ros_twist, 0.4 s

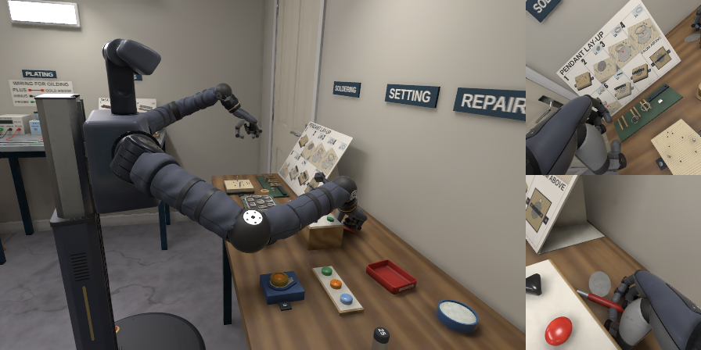R 656 -309 -3, -6 27 -96, 97 22 0, 1, tips 18 34 106, 19 57 108, 6 44 68, -10 40 60, -21 40 55. L 529 200 203, 0 0 -100, -96 26 0, 19, tips 17 -23 106, 17 -70 107, 6 -43 74, -10 -40 66, -21 -39 60. Base. Camera 41 -1014 464, 40 86 -31, 91 -41 3

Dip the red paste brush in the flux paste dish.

right_twist: {linear: {x: 0.002, y: 0.000, z: 0.035}, angular: {x: 0.00, y: 0.00, z: 0.00}}
right_gripper: {position: 0.000}
right_thumb: {thumb_x: 0.000, thumb_y: 0.000, thumb_z: 0.000}
right_index: {index_x: 0.000, index_y: 0.000, index_z: 0.000}
right_middle: {middle_x: 0.000, middle_y: 0.000, middle_z: -0.006}
right_ring: {ring_x: 0.000, ring_y: 0.001, ring_z: -0.003}
right_little: {little_x: -0.002, little_y: 0.003, little_z: -0.006}
left_twist: {linear: {x: 0.000, y: 0.000, z: 0.000}, angular: {x: 0.00, y: 0.00, z: 0.00}}
left_gripper: {position: 0.018}
left_thumb: {thumb_x: 0.000, thumb_y: 0.000, thumb_z: 0.000}
left_index: {index_x: 0.000, index_y: 0.000, index_z: 0.000}
left_middle: {middle_x: 0.000, middle_y: 0.000, middle_z: 0.000}
left_ring: {ring_x: 0.000, ring_y: 0.000, ring_z: 0.000}
left_little: {little_x: 0.000, little_y: 0.000, little_z: 0.000}
cmd_vel: {linear: {x: 0.000, y: 0.000}, angular: {z: 0.000}}
